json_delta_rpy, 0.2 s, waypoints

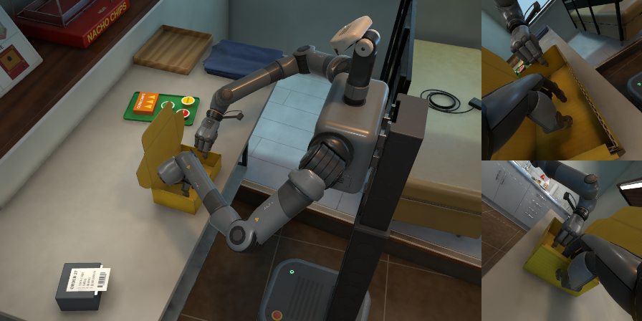R 538 -54 933, 7 31 -95, 8 94 32, 0, tips 17 39 119, 25 58 123, 6 47 63, -14 43 56. L 535 106 899, 2 -1 -100, -8 100 -1, 17, tips 18 -23 124, 26 -70 125, 6 -44 75, -13 -41 67. Base. Camera -20 1153 2205, 23 -67 -70, -94 -35 2

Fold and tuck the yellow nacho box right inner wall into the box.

{"right": {"position": {"x": -0.9, "y": -6.6, "z": -23.2}, "rotation": {"roll": -0.5, "pitch": 2.0, "yaw": -0.1}, "thumb": {"thumb_x": 2.0, "thumb_y": 1.5, "thumb_z": 0.0}, "index": {"index_x": 0.0, "index_y": -5.5, "index_z": -2.5}, "middle": {"middle_x": 0.0, "middle_y": -2.7, "middle_z": 0.5}, "ring": {"ring_x": 0.1, "ring_y": 0.0, "ring_z": -0.1}}, "left": {"position": {"x": 2.3, "y": 0.8, "z": -12.2}, "rotation": {"roll": -0.4, "pitch": 0.7, "yaw": 0.1}, "grip": 0.19, "thumb": {"thumb_x": 1.0, "thumb_y": 0.8, "thumb_z": 0.3}, "index": {"index_x": 0.0, "index_y": -0.1, "index_z": 0.6}, "middle": {"middle_x": 0.0, "middle_y": -0.1, "middle_z": 0.0}, "ring": {"ring_x": -0.1, "ring_y": 0.0, "ring_z": 0.1}}}
